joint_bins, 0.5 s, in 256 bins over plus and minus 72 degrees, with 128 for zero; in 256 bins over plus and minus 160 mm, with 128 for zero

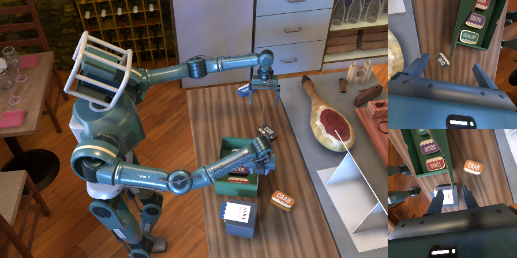R joints 83 7 -52 41 70 -101 -60, 625 -85 1118, 0 26 -97, 100 -1 -1, 44. L joints 89 25 -63 28 82 -101 -88, 633 307 1118, 0 -26 -96, -100 1 0, 104. Torso joints 490. Base. Camera 591 -1075 2381, -14 68 -72, 99 14 -7

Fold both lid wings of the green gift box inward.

121 127 127 129 126 134 127 60 120 130 129 136 127 134 131 87 128 128 128 128
